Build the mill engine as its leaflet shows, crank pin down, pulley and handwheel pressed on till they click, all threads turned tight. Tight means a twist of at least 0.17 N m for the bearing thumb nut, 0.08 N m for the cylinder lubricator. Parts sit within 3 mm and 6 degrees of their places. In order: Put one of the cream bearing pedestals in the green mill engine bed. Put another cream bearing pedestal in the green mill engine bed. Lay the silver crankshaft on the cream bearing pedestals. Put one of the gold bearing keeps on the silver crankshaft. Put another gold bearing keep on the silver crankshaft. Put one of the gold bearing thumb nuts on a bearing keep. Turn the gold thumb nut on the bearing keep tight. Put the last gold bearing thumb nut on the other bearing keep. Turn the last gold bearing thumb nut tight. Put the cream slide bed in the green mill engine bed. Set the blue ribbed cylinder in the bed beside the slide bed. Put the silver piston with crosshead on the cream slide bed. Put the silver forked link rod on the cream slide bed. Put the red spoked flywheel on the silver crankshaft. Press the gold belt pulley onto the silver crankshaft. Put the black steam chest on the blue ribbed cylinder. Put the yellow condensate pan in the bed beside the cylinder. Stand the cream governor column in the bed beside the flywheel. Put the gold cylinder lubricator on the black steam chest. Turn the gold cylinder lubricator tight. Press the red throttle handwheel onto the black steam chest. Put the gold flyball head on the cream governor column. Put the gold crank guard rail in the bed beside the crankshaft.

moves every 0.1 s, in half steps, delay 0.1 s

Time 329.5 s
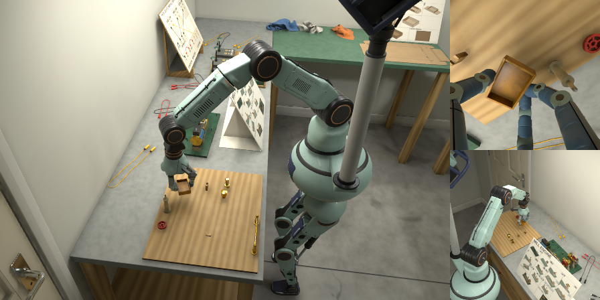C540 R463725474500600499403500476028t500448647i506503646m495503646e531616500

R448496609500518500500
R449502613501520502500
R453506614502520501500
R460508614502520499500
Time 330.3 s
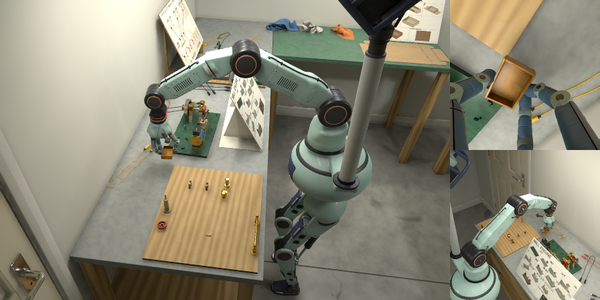C540 R444728524500600499400500505028t500448647i506503646m495503646e522627524

R517518603500514500500
R531516585501510502500
R538512565502508501500
R537508540
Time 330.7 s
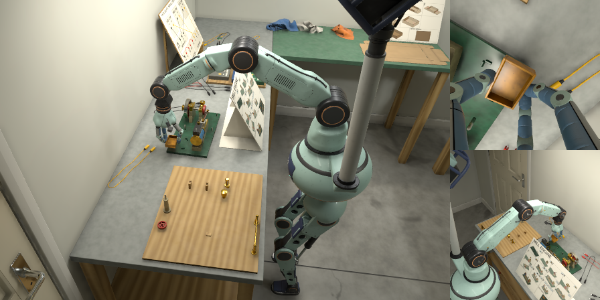C540 R447732543500600499401500514028t500448647i506503646m495503646e523626533

R531506523500502500500
R518502512500502500500
hold
R500500500
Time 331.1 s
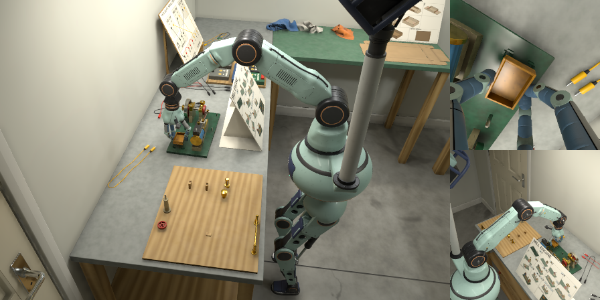C540 R454733549499600500401499516028t500448647i506503646m495503646e526622536

hold
hold
R502504499499500498500
R502510499499500496500
R500512500497500497500
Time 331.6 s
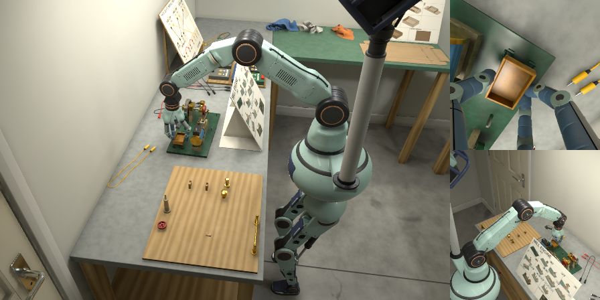C540 R454734549500600500401500516028t500448647i506503646m495503646e525623536

R498510501497502497500
R501506502
hold
R500504500
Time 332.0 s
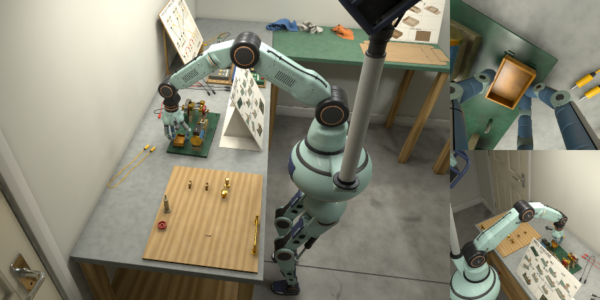C540 R454736549502600498402502517028t500448647i506503646m495503646e524625536

R500508500
R500510500
R500510500
R500510500
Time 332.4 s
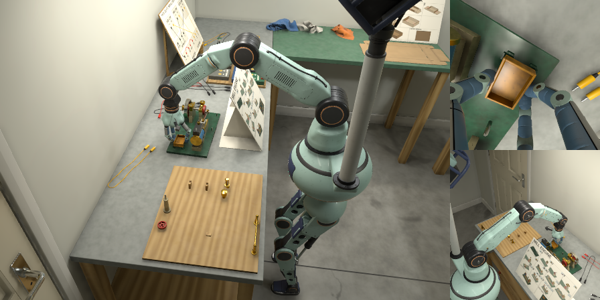C540 R454737549502600498402502517028t500448647i506503646m495503646e524626536

R500510500
hold
hold
Rt500492500i503502500m497502500
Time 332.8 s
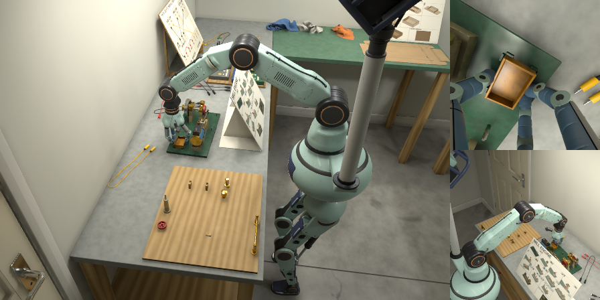C540 R454739549502600498402503517028t500448647i506503646m495503646e523627537

Rt500490499
R500502500t500490499i503502500m497502500
Rt500493499i504502500m497502500
Rt500499500m496502500
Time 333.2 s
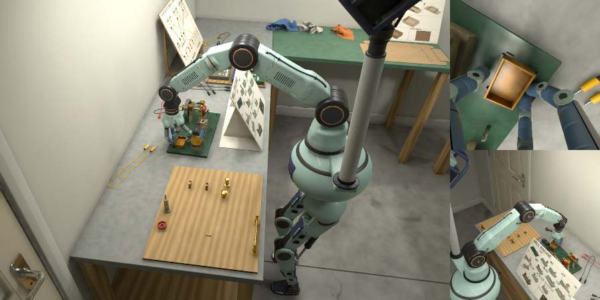C540 R454739549502600498402503517039t500438646i509505646m492505646e523627537

Rt500503501
hold
hold
hold
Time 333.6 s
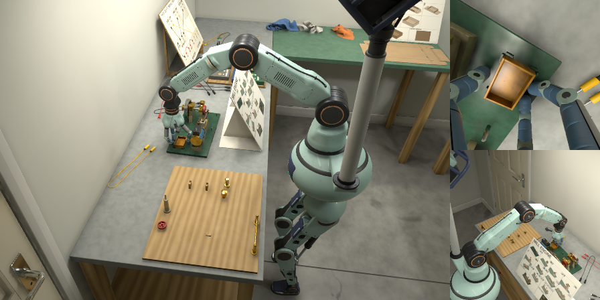C540 R454739549502600498402502517042t500440647i511506646m488507646e523627537

R500488500
R500474500
R500466500
R502468499
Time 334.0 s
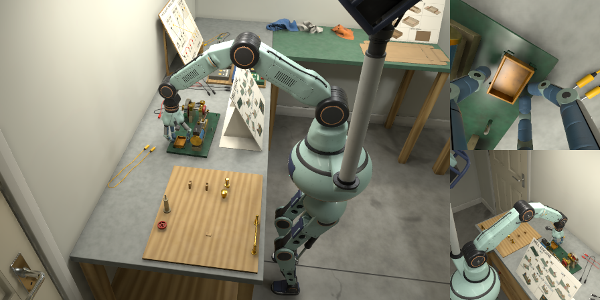C540 R454735549502600498402502517042t500440647i511506646m488507646e524625536

R500478500
hold
hold
hold
R483498492t500515500i507504500m493504500
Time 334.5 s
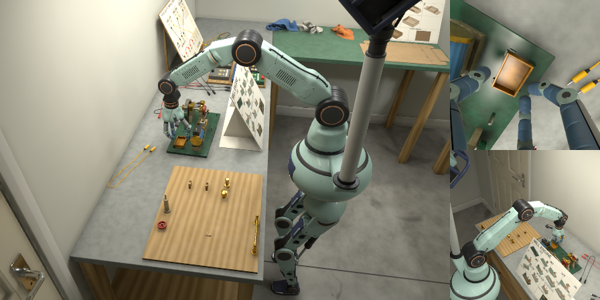C540 R454731549502600498402502517042t500440647i511506646m488507646e525623536

R466498480
R453496465500498500500t500512500
R447492448t500512500
R453488423t500512500
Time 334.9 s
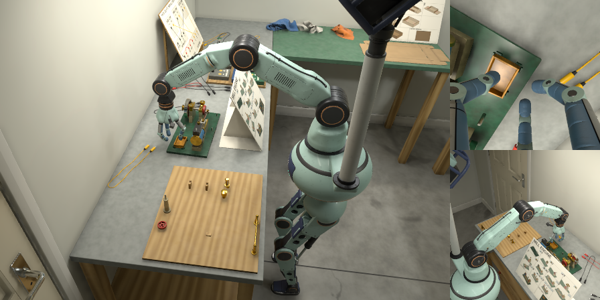C540 R448731545502600498401503517042t500454647i517510646m482510646e522628534

R466486401501498502500t500513499
R481484387t500513499
R496482383t500512500
R510482380501498502500t500501500i496498499m504498499
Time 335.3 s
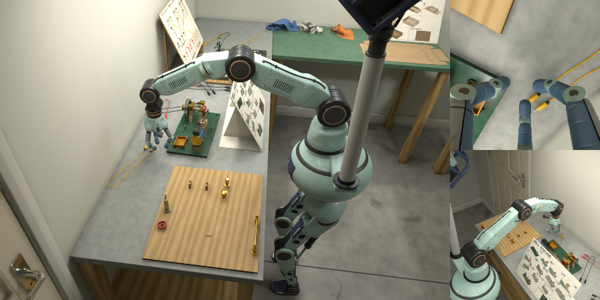C540 R440728525502600499401502516033t500470646i518510646m481511646e519632524

R520482379t500503500i500500501m501500500
R526482379t500503499i497499499m503498499
R531482382500498500500t500508498i493496497m507496497
R535486383t500501500i499500500m500499500
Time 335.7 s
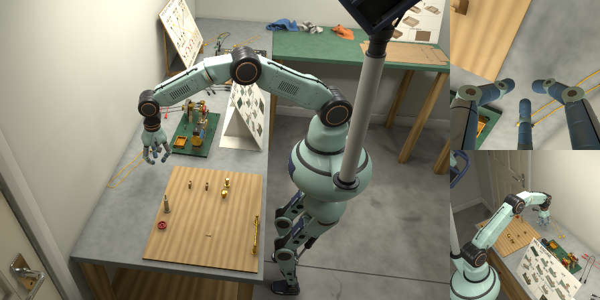C540 R444724495501600500401501515024t500477646i516509646m484510646e523626507

R536486387499498502500t500500501i504502501m496502501
R537488391m495503502
R537490397500498500500
R532496411
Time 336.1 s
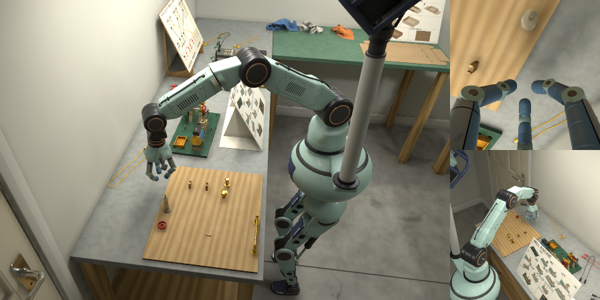C540 R451721474499600500401499513025t500478646i517510646m483510646e527622499

R524500427
R517502446
R509504463
R503504481
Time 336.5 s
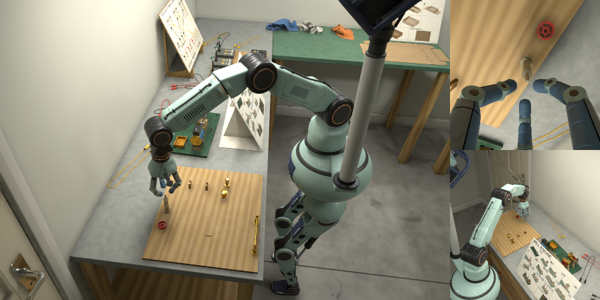C540 R457720457500600501401500513027t500479647i518511646m482510646e530623490

R502502493
hold
hold
hold
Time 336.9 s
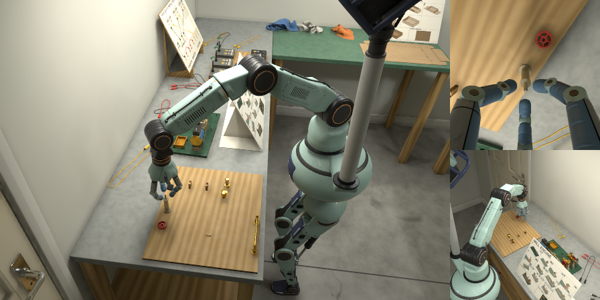C540 R458721455500600500401500513027t500479647i519511646m482511646e530623489

hold
R498512501500498500500
R496526501
R498534501
R500536500
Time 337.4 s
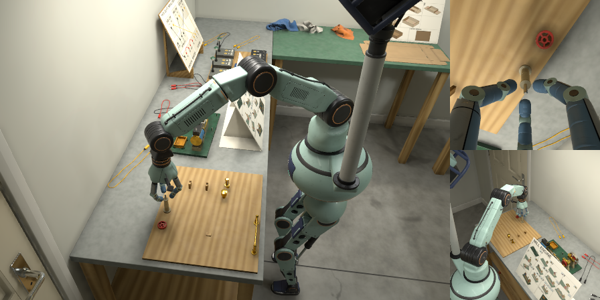C540 R458724455500600500401500512027t500479647i519511646m482511646e529625489

R500532500
R500524500
R500512500
R500504500
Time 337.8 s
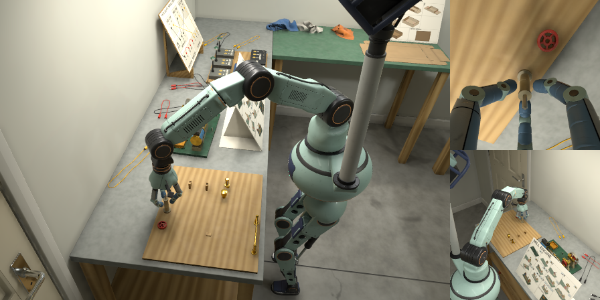C540 R457730455500600500401500512027t500479647i519511646m482511646e528628488

hold
hold
Rt500505500i496498500m504498500
hold
Rt500505500m504498500
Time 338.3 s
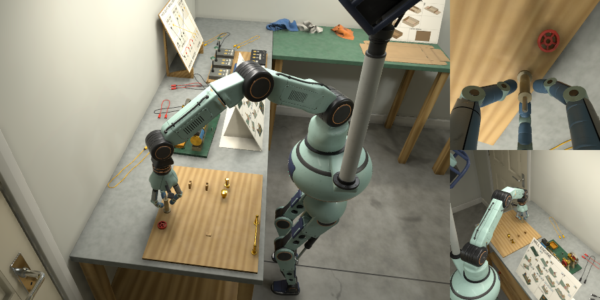C540 R457731455500600500401500512023t500481647i517510646m483510647e528628488

Rt500505500i496498500m504497500
Rt500505500i496498500m504497500
Rt500503500i496498500m504497500
Rt500503498i497498498m504498498
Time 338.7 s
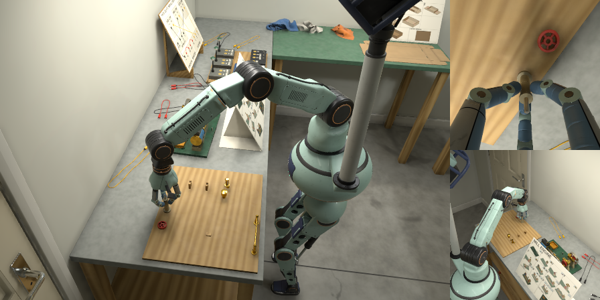C540 R458731455500600500401500512015t500486647i514508647m487508647e528628488

Rt500507496i492495495m509495495
Rt500511494i487492492m513493491
hold
hold
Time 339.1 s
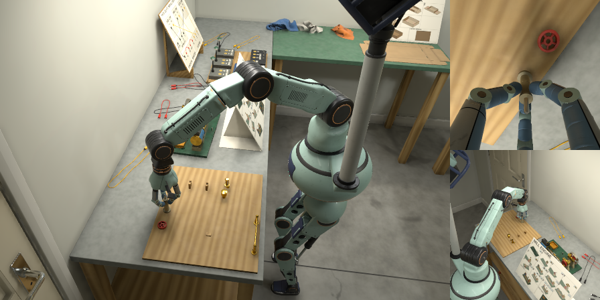C540 R457731455500600500401500512012t500486646i513508646m488507646e528628488

Rm512493493
hold
hold
R501486510
R502474522
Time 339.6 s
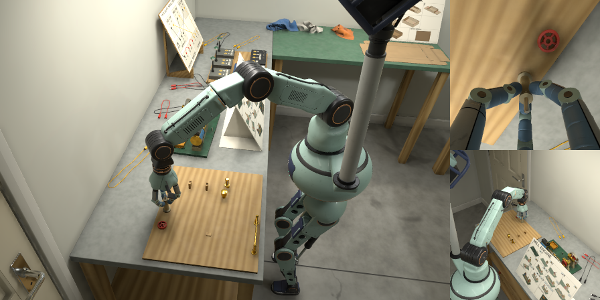C540 R457731455500600500401500512012t500487646i513507646m488507646e528628488

R503472549
R503476574
R503476598
R505476612500502500500
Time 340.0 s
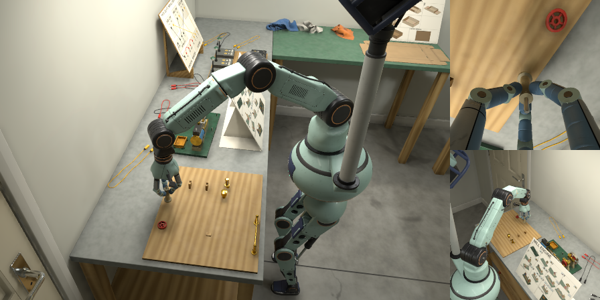C540 R458725465500600500401500512012t500487646i513507646m488507646e529622494

R507478620
R508480624
R507480627502502499500
R505482627
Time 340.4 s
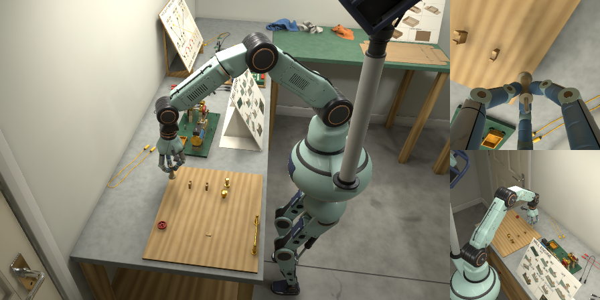C540 R459721491499600499401499513012t500487646i513507646m488507646e532613507

R505484629502502499500
R507486627
R506488625502502499500m511492494
R507490627
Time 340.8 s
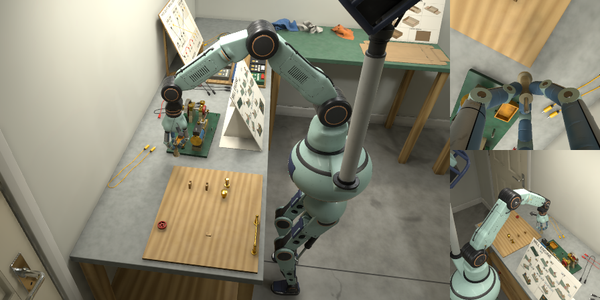C540 R460717519499600500401499514012t500487646i513507646m488507646e535608521

R506492625500502500500
R507496627
R505500623502502499500
R505504614
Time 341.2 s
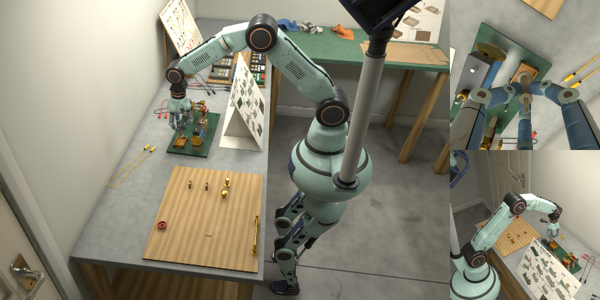C540 R462715546499600499401499515012t500487646i513507646m488507646e536608533

R506510600502502499500
R503514582
R501518558
R502518539
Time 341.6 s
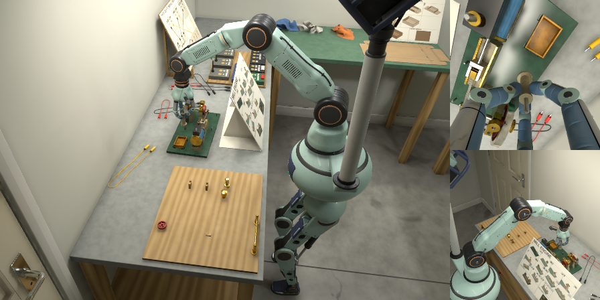C540 R462717569500600499401500516012t500487646i513507646m488507646e535612544

R501510520
R500502506
R500500500
hold
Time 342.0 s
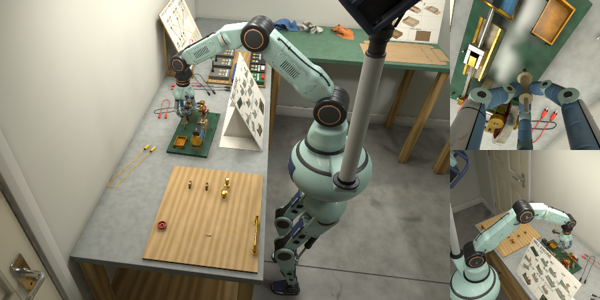C540 R463720574500600500401500517012t500487646i513507646m488507646e534615547

hold
R500504500
R500508500498500501500
R500512500
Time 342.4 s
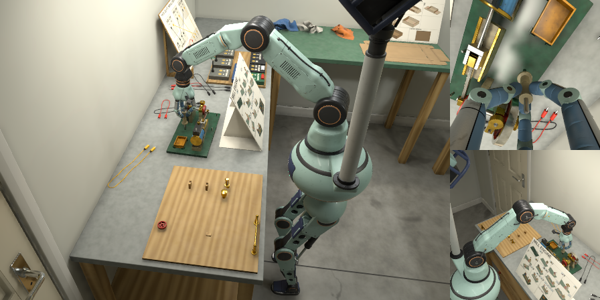C540 R463720574499600500401499516012t500487646i513507646m488507646e534615547

R500512500
R502510499499500502500
hold
R500502500
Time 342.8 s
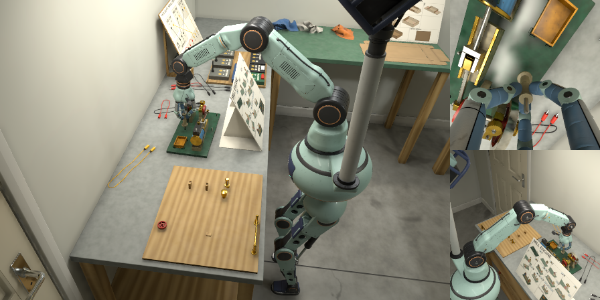C540 R463723574498600499401498517012t500487646i513507646m488507646e534615547

R498506501
R500510500
R500512500
R500512500
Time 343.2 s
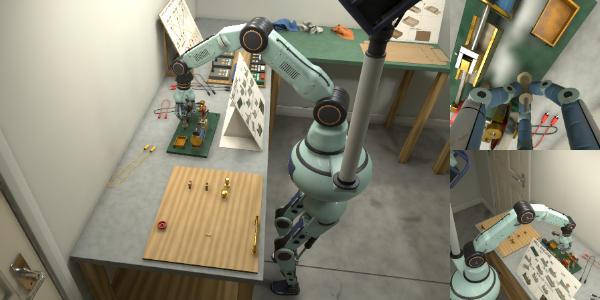C540 R463724574498600499401498517012t500487646i513508646m488507646e533616547

R499510498
R499510498
R500510500
R500512500
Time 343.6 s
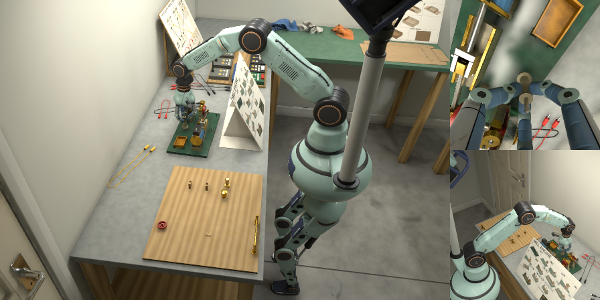C540 R463727574498600499401498517012t500487646i513508646m488507646e532617548

R500512500
R500510500
R500510500
R500510500
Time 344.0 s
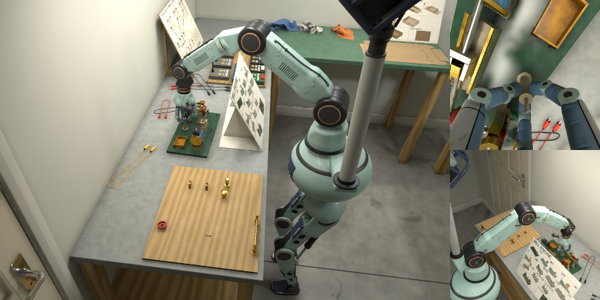C540 R463729574498600499401498517012t500487646i513508646m488507646e532618548

hold
R500500500
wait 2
R499500498
hold
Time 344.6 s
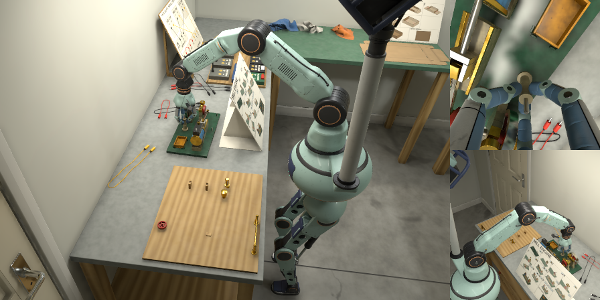C540 R463729574498600499401498517012t500487646i512508646m488507646e531619548

hold
Rt500507497i492495496m508496496
Rt500502499i498499499m502499499
Rt500498500i501501500m499501500
Rt500497500i502501500m498501500
Ri502501500
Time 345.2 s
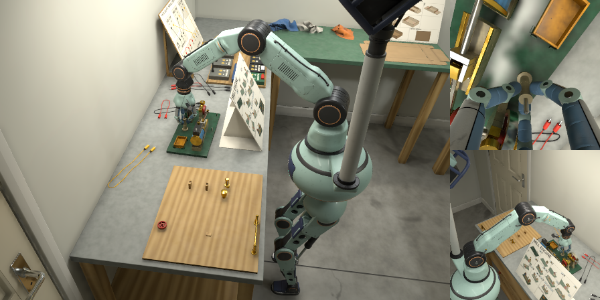C540 R463729574498600499401498517016t500485646i514508646m486508647e531619548

hold
R500496500i500499500
R500486500i499499500
R500474500
R500462500
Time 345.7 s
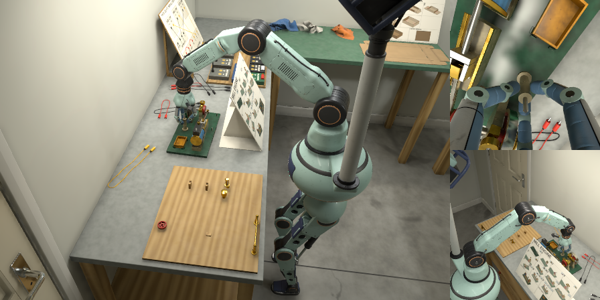C540 R463728574498600499401498517018t500483646i515508646m485508646e532618548

R500456500
R500458500t500499500i501501500
R500466500m499501500
R500480500t500499500
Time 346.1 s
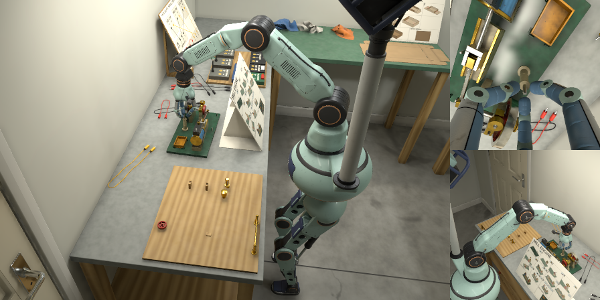C540 R463719574498600499401498517018t500483646i514508646m485508646e534614547

Ri501500500
hold
hold
R504484493t500493500i506504500m494504500
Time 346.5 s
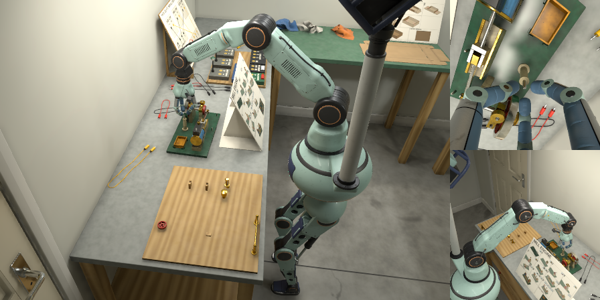C540 R463717574498600499401498517020t500482646i515509646m484509646e535613547

R509466481
R517452464499498498500
R524450448499496498500m498501500
R533456423500496500500
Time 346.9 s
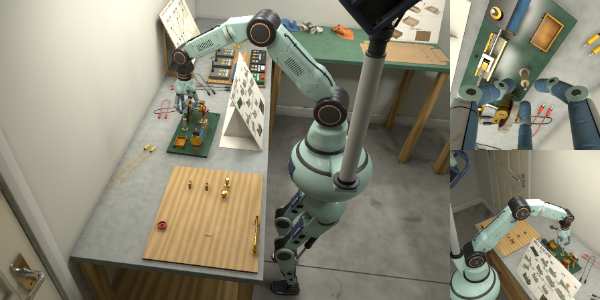C540 R465709568499600498401499516033t500475646i521512646m479513646e538608544

R543468404500496500500
R548482392499494498500
R549496388499492498500
R550508385499492498500
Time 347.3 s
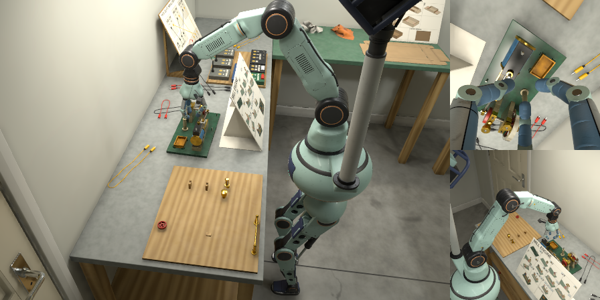C540 R476703544498600499401498511034t500475646i521513646m478513646e550595531

R551516387499492498500
R549522388499492498500
R549526388499492498500
R549532388499492498500
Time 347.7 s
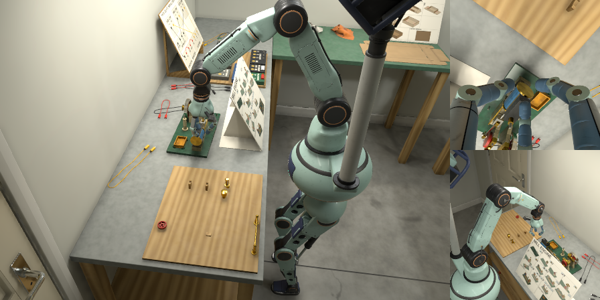C540 R488708519499600500400499505034t500475646i521513646m478513646e556590521

R549534390499492498500
R548538392498492499500
R548540392498492499500
R545542395498494499500
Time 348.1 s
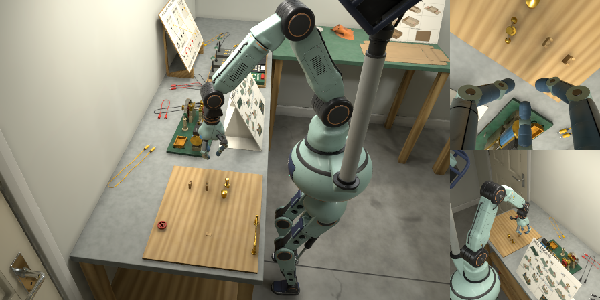C540 R497715498500600500400500499034t500475646i521513646m478513646e557590514

R542540402498496499500
R538536416498496501500
R530532432500496500500
R522524451
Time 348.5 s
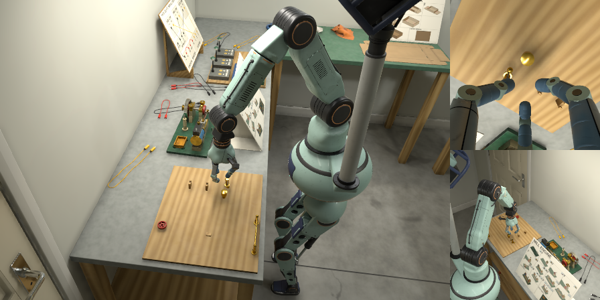C540 R506723478500600501400500496034t500475646i521513646m478513646e556592504

R516518465
R508510481
hold
hold
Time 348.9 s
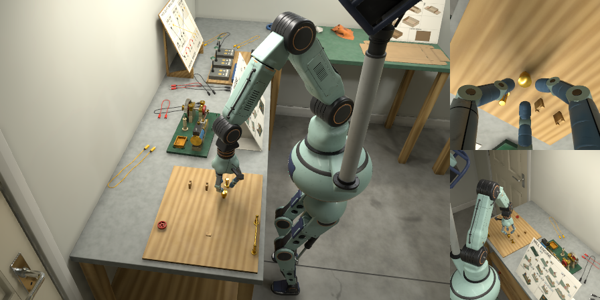C540 R509726472500600501400500495034t500475646i521513646m478513646e555594499

hold
R499512502498498501500
R497526505
R499534504
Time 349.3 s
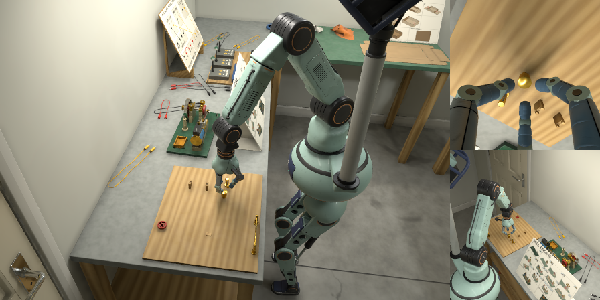C540 R509728472500600500400500494034t500475646i521513646m478513646e554595499

R501536502498500501500
R500532500
R500524500
R500512500
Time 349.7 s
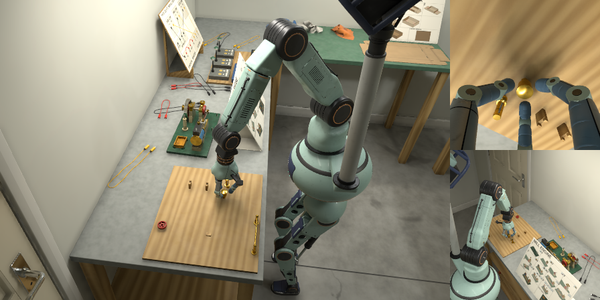C540 R509735472500600499400500494034t500475646i521513646m478513646e549599497

hold
hold
Rt500505500i497498500m504498500
hold
Rt500505500i497498500m504498500
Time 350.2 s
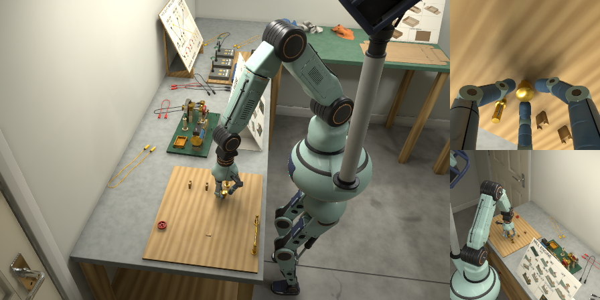C540 R509736472500600499400500494030t500478646i520512646m480512646e549599496

Rt500505500i497498500m504497500
Rt500505500i497498500m504497500
Rt500505500i497498500m504497500
Rt500501500i499499500m501499500
